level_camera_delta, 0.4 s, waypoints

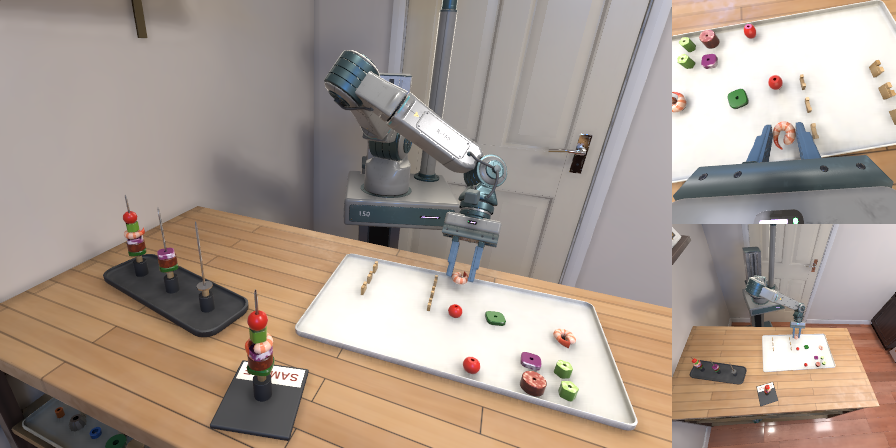R 272 428 685, -25 82 -52, -90 0 44, 33. Camera 471, 1 42 91, 100 -3 0

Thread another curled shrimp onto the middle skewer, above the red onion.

R429438498500504500499
